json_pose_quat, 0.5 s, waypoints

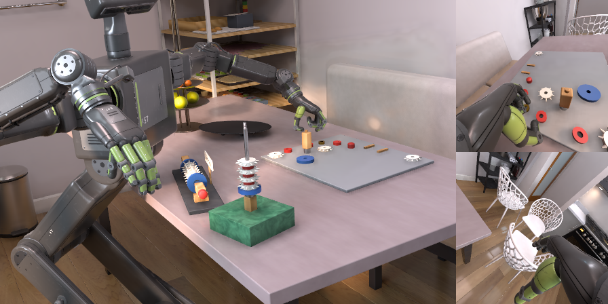R 298 -461 268, 0 0 -100, 94 -35 0, 96, tips 15 -12 123, 21 106 124, 4 106 125, -13 107 122, -28 104 102. L 384 570 54, 3 -42 -91, -100 -7 0, 22, tips 16 -21 106, 17 -73 108, 6 -44 74, -10 -40 66, -22 -39 59. Base. Camera 816 -1284 604, -35 89 -30, 93 35 -8
{"right": {"position": [0.298, -0.461, 0.268], "rotation": [0.002, -0.821, -0.571, 0.001], "gripper": 0.096, "thumb": [0.015, -0.012, 0.123], "index": [0.021, 0.106, 0.124], "middle": [0.004, 0.106, 0.125], "ring": [-0.013, 0.107, 0.122], "little": [-0.028, 0.104, 0.102]}, "left": {"position": [0.384, 0.570, 0.054], "rotation": [0.149, 0.714, -0.666, 0.157], "gripper": 0.022, "thumb": [0.016, -0.021, 0.106], "index": [0.017, -0.073, 0.108], "middle": [0.006, -0.044, 0.074], "ring": [-0.010, -0.040, 0.066], "little": [-0.022, -0.039, 0.059]}, "base": [0.000, 0.000, 0.000]}

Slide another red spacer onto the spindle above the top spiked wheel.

{"right": {"rotation": [0.002, -0.821, -0.571, 0.002]}, "left": {"position": [0.386, 0.549, 0.014], "thumb": [0.017, -0.020, 0.106], "index": [0.017, -0.073, 0.107], "little": [-0.021, -0.039, 0.059]}}
